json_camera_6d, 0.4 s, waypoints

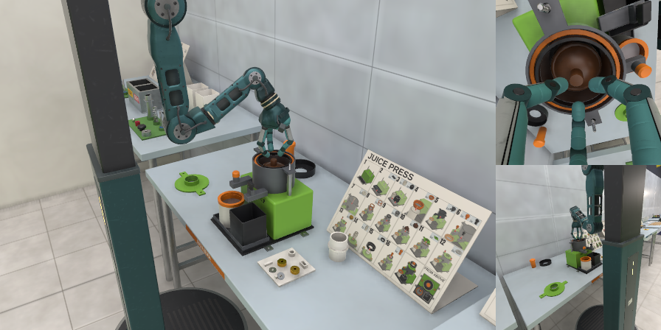R 80 -46 1360, -2 88 48, -94 -17 28, 31, tips 0 -24 152, 21 12 152, -21 12 152. Base. Camera 860, -2 -89 -46
{"arm": {"position": [0.080, -0.046, 1.360], "rotation": [-0.329, 0.451, -0.830, -0.944, -0.173, 0.280], "gripper": 0.031, "thumb": [0.000, -0.024, 0.152], "index": [0.021, 0.012, 0.152], "middle": [-0.021, 0.012, 0.152]}, "base": [0.000, 0.000, 0.000]}

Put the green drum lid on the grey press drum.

{"arm": {"position": [0.071, -0.070, 1.358], "rotation": [-0.313, 0.454, -0.834, -0.950, -0.166, 0.266], "gripper": 0.067, "thumb": [0.000, -0.044, 0.153], "index": [0.038, 0.023, 0.152], "middle": [-0.038, 0.023, 0.153]}, "base": [0.000, 0.000, 0.000]}
